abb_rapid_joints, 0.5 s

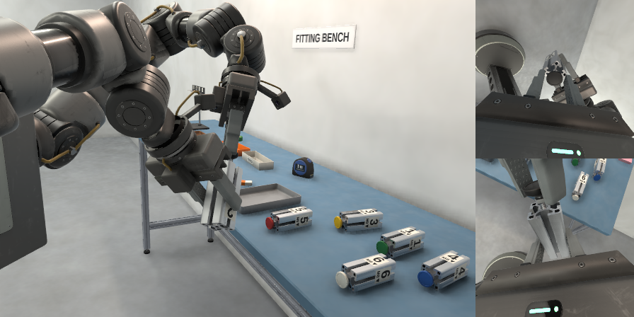R joints 112 -8 -80 94 -69 -6 -68, 467 202 194, 33 52 -79, 95 -17 28, 40. L joints -21 128 36 115 -31 47 18, 458 256 260, 11 -63 -77, 41 -68 61, 38. Torso joints 583. Camera 692 -336 419, -34 91 -26, 94 35 2
T_ROB_R: MoveAbsJ [111.8,-8.2,-79.9,93.6,-69.3,-6.1,-68.4], vmax, fine, tool0;
T_ROB_R: g_MoveTo 39.8;
T_ROB_L: MoveAbsJ [-21.3,127.8,36.4,115.3,-30.8,46.8,18.4], vmax, fine, tool0;
T_ROB_L: g_MoveTo 37.9;
Set_torso [583.4];

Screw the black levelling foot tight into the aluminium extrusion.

T_ROB_R: MoveAbsJ [111.8,-8.1,-79.9,93.7,-69.2,-6.1,-68.3], vmax, fine, tool0;
T_ROB_R: g_MoveTo 29.8;
T_ROB_L: MoveAbsJ [-25.0,125.3,43.3,115.1,-36.8,46.3,84.8], vmax, fine, tool0;
